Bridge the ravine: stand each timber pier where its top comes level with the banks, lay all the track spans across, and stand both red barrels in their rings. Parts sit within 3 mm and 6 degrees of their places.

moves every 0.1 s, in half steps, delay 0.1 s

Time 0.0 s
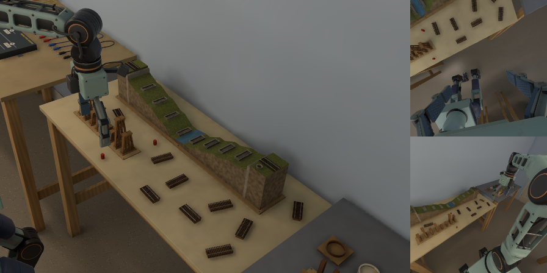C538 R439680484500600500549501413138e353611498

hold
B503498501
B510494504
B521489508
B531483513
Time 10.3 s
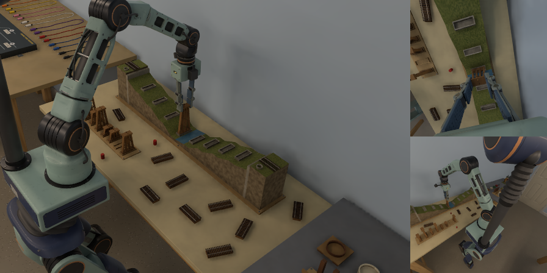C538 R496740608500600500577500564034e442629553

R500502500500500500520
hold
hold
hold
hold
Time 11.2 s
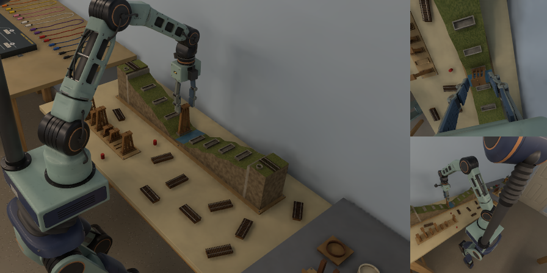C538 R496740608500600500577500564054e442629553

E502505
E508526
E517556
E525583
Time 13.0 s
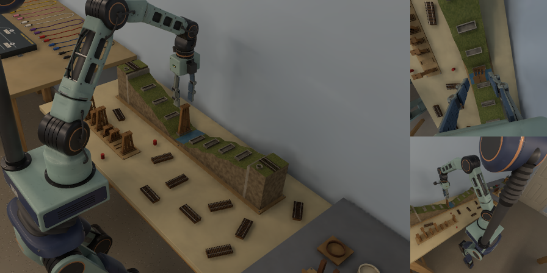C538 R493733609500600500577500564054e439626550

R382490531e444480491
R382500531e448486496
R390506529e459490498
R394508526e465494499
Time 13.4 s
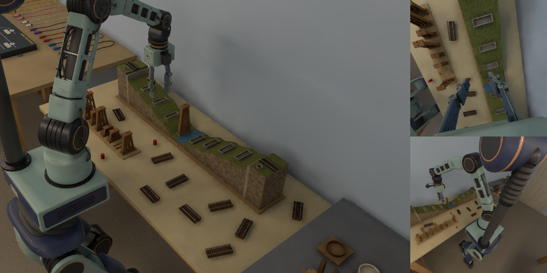C538 R469730615501600500577500564054e428622548

R390508529e466496502
R391506529e466498505
R391508529e467500508
R391508529501500503500e468502511
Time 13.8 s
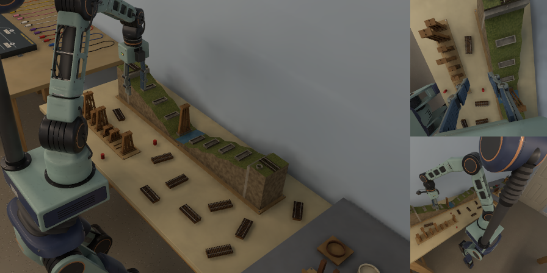C538 R446731621501600500577500564054e420621548

R393508528
R393508528
R392512527
R397518526
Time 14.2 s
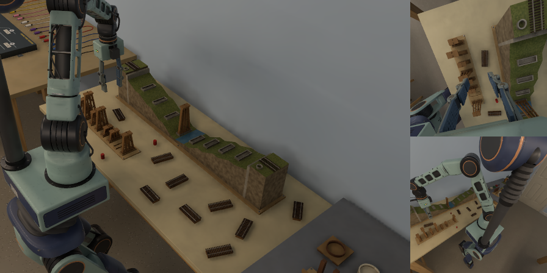C538 R422733627500600500577500564054e413622551

R402522526
R426528520
R455530512
R483520504
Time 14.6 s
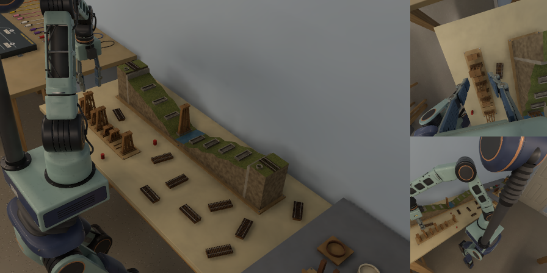C538 R402738633500600499577500564054e406626556

hold
R500500500
hold
R500502500
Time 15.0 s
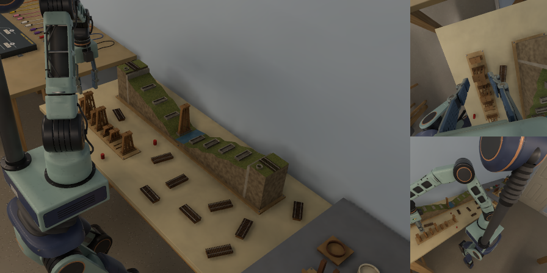C538 R400740633500600500577500564054e406626558

R503518499
R503536499
R500534500
R500518500
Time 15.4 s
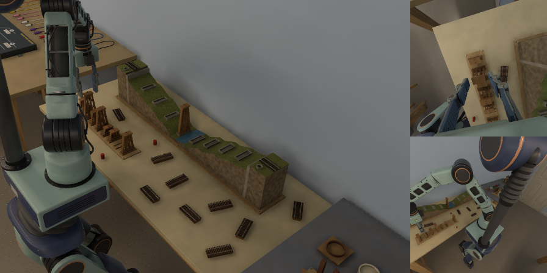C538 R400745633500600499577501564054e406628559

R500506500
hold
hold
R500500500500500500460
R500500500500500500460
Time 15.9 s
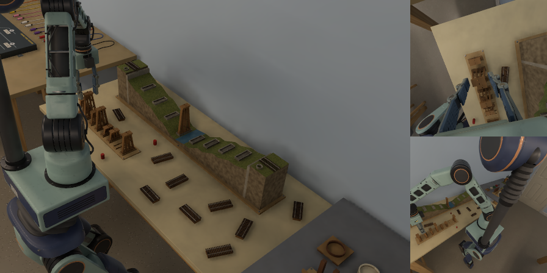C538 R400747633500600500577500564054e406628560

R500500500500500500460
R500500500500500500460
R500500500500500500463
hold
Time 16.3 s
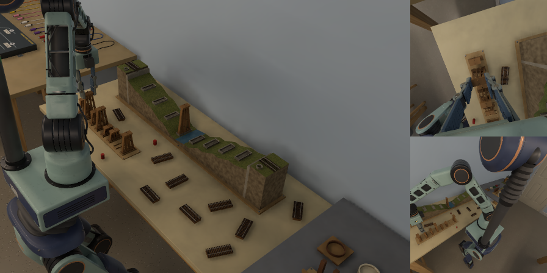C538 R400747633500600500577500564034e406628561

hold
hold
R500476500
R502448501
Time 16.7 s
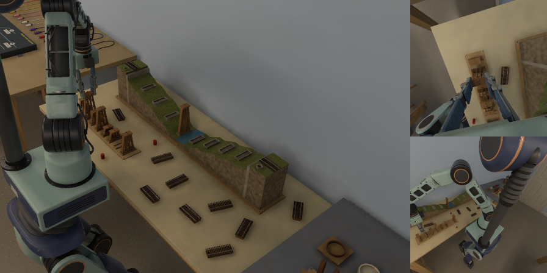C538 R400747633500600500577500564034e406628561

R510422504
R523410509
R549414512
R577428508
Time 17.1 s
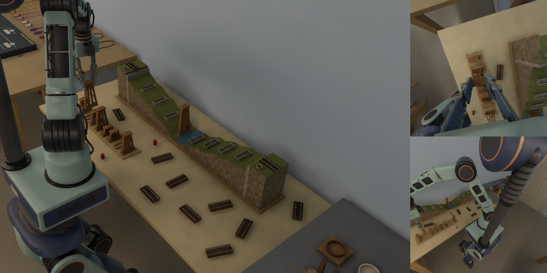C538 R402732634500600500577500564034e407625555

R594454492e523488479
R600474472
R600492456
R599504446
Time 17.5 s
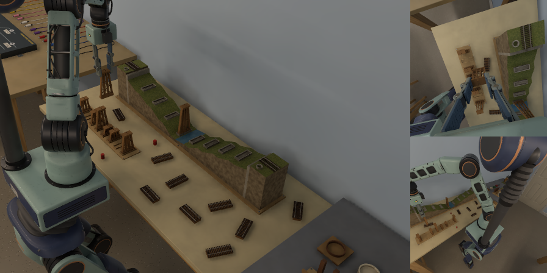C538 R420720633499600500577501564034e413622550

R592510442
R590510438
R592512435
R591512437
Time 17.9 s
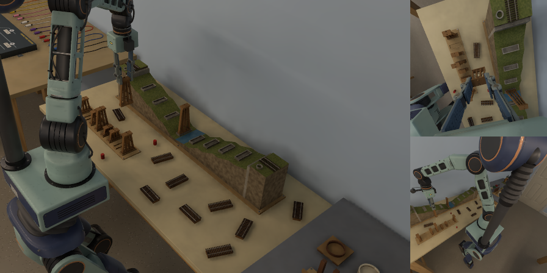C538 R441722620499600500577501564034e419618543

R591510436
R589510435
R591510436
R592510439
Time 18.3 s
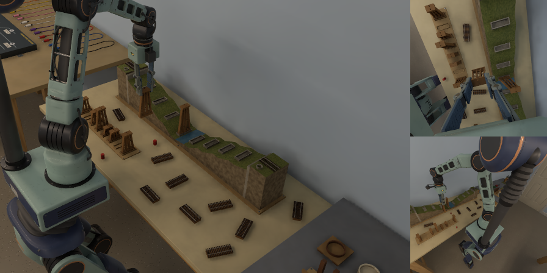C538 R461724606499600500577501564034e424616537

R597512442
R599512446
R602512457499500497500e530512516
R605514467
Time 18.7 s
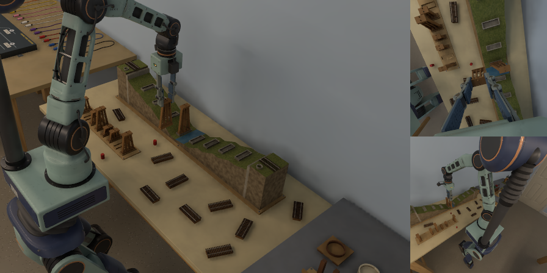C538 R481727594499600500577501564034e430617536

R603520489
R597526506
R571532518
R541532518
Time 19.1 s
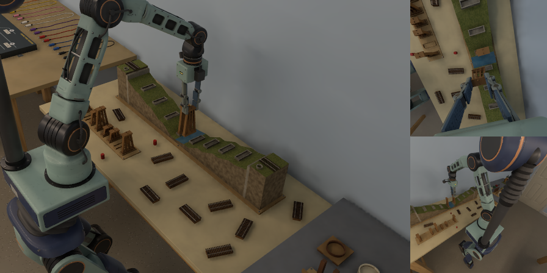C538 R503731590499600500577501564034e441623543

R516520512
hold
hold
hold
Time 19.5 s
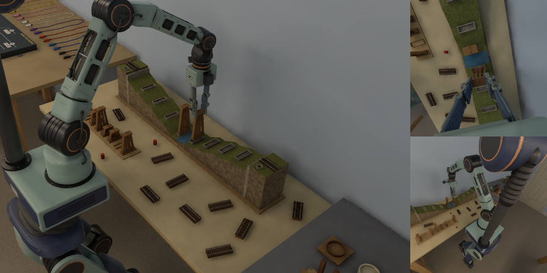C538 R509735593500600500577500564034e445627547

hold
hold
R499506502
R499514502
R499518502
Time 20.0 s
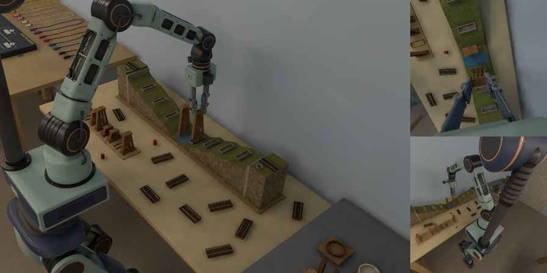C538 R508736593500600500577500564034e445627547

R500518500
R500516500
R500512500
R500506500
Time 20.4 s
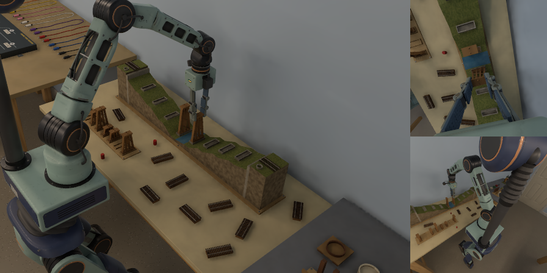C538 R508739593500600500577500564034e446628548

hold
hold
R500502500500500500520
hold
hold
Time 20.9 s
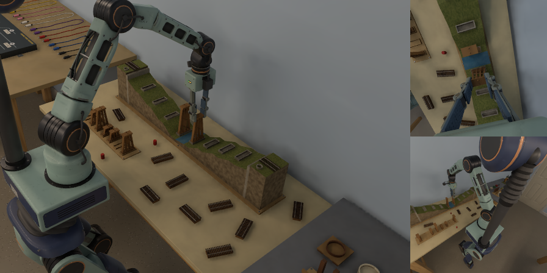C538 R508740593500600500577500564034e446628548

hold
hold
hold
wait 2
R500474500
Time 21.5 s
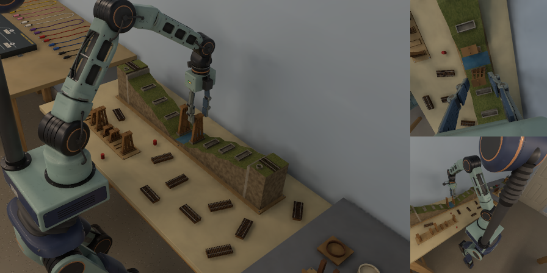C538 R508740593500600500577500564054e446628548

R494448501
R470436507
R438444516
R406466522
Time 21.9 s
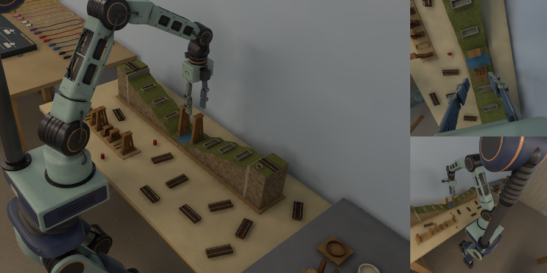C538 R504730594500600500577500564054e443625545

R387488526
R386504528
R390514526
R390518526
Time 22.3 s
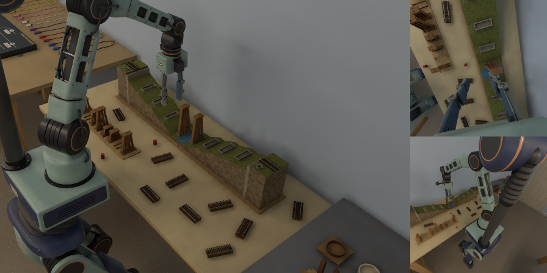C538 R480728600501600500577499564054e431619540

R394518526
R394520526
R390520526e465498504
R390520526
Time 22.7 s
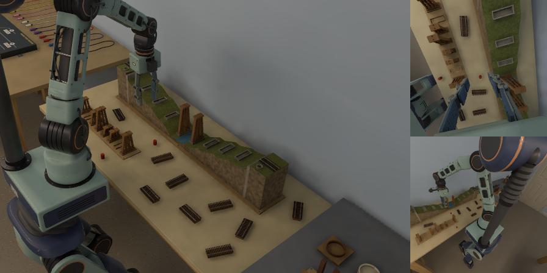C538 R457732605501600500577500564054e424617539

R394520526
R394522526
R393524525
R395528525
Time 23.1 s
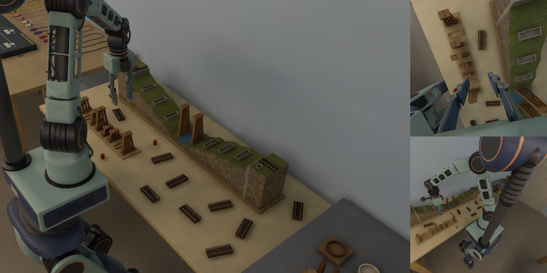C538 R434737611501600500577500564054e417617541

R405532524
R428536517
R459534510
R482522503
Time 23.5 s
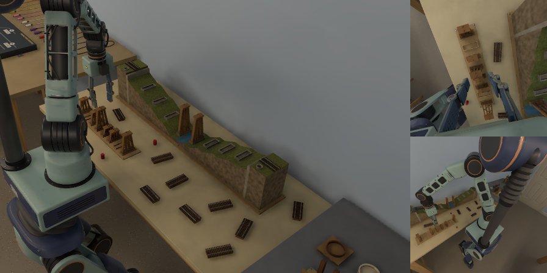C538 R416744615501600499577500564054e411619546

R494508501
hold
hold
R502518501
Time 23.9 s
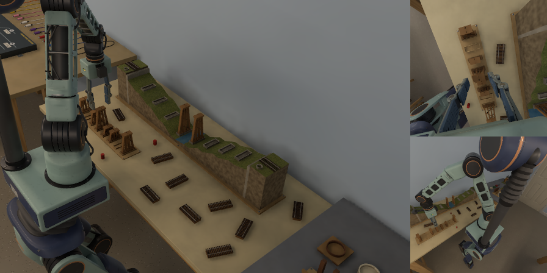C538 R415746615500600500577500564054e411620548

R502534501
R500534500
R499518502
R500508500
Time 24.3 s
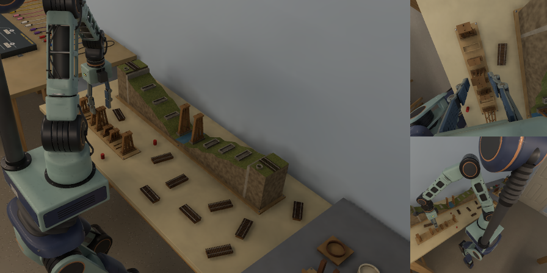C538 R415751615500600499577500564054e411622551

hold
hold
R500500500502500501460
R500500500502500501460
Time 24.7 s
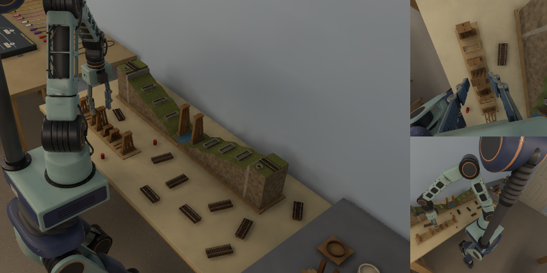C538 R415752616500600500577500564054e411623552

R500500500500500500460
R500500500498500499460
R500500500500500500465
hold
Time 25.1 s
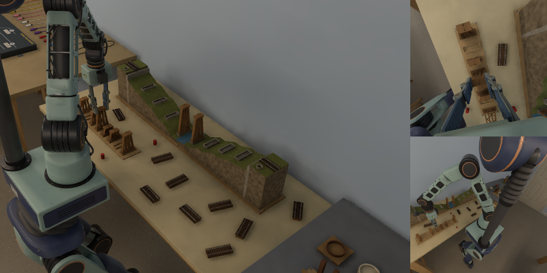C538 R415752616500600500577500564034e411622552

hold
hold
R500476500
R504448500
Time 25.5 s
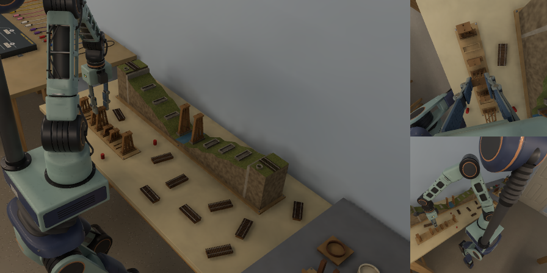C538 R415752615500600500577500564034e411622551

R526428500
R553424502
R584434501
R605454497e522496488
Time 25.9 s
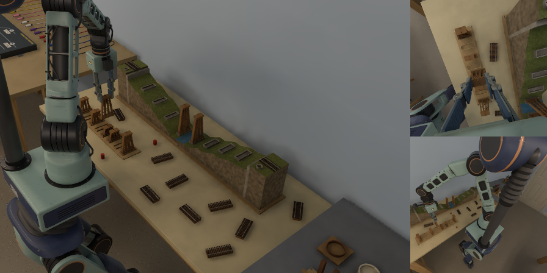C538 R423736616500600501577500564034e413618544

R614470495498500499500
R614478498
R616484499
R615488501
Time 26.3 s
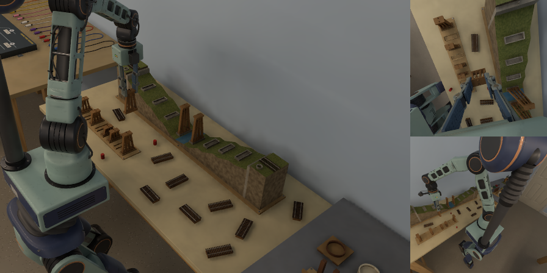C538 R447730615500600500577500564034e419618543

R614490510
R611496519
R604506529
R593518536
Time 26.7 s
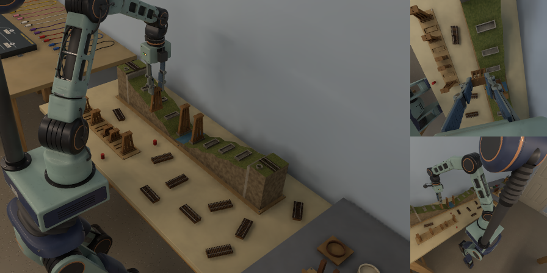C538 R471728618499600500577501564034e428622549

R564532533
R532538520
R509524508
hold
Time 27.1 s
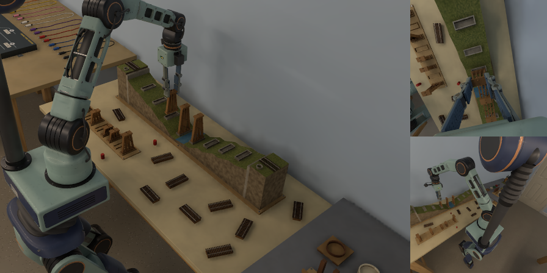C538 R483735623500600500577501564034e436630558

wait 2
R500500500
hold
R500504500
R502512501
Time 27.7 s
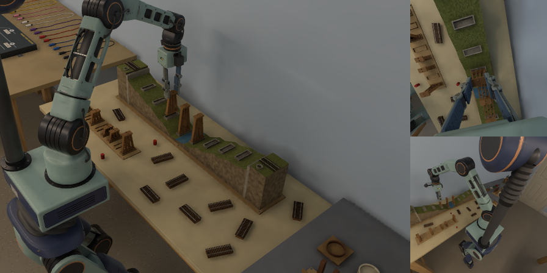C538 R483735624500600500577500564034e436631558

R501516503
R499518502
R500516500
R500514500e496504510
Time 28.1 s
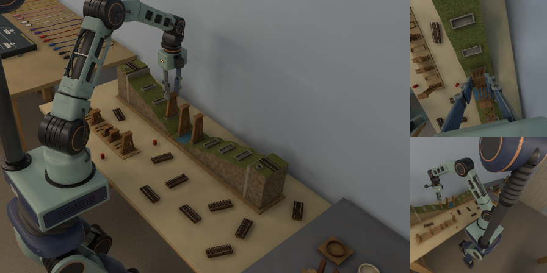C538 R483738624500600500577500564034e437632559

R500510500
hold
hold
R500504500500500500520
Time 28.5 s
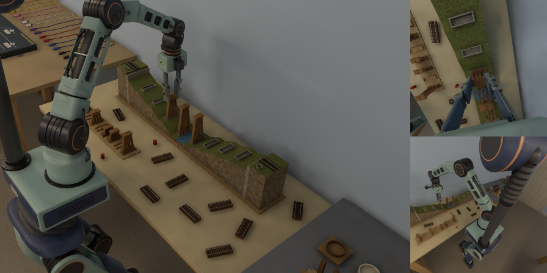C538 R483740624500600500577500564034e436632560

hold
hold
hold
hold
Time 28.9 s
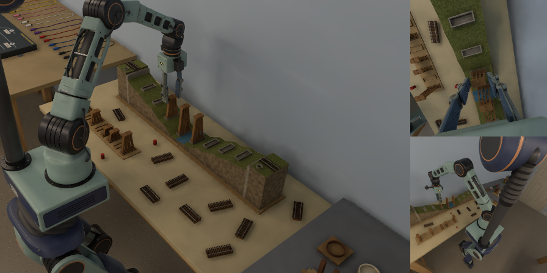C538 R483741624500600500577500564054e436632560

hold
hold
hold
hold
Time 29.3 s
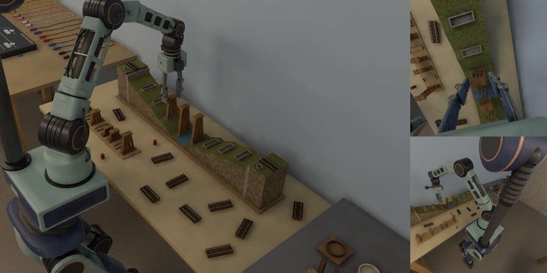C538 R483740624500600500577500564054e437632560

hold
hold
hold
hold
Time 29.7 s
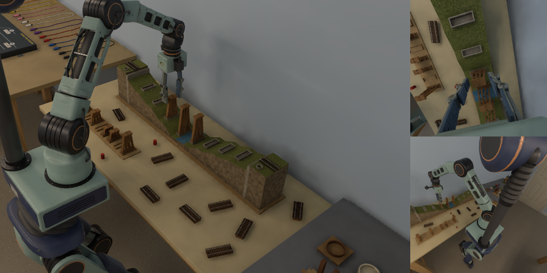C538 R483740624500600500577500564054e437632560

hold
R500478500
R498456496
R487444483
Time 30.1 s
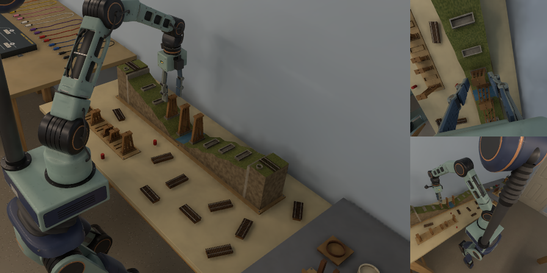C538 R483736623500600500577500564054e436630558

R471448468
R449466445
R435486427
R431504422
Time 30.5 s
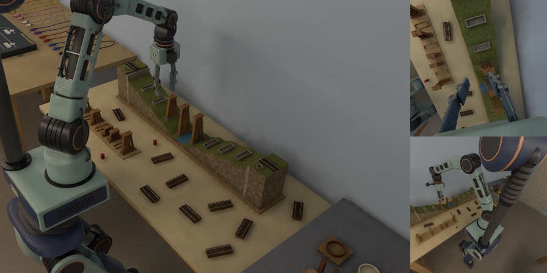C538 R475728615501600501577499564054e431624550

R431516425
R433524426
R437528428
R436532429
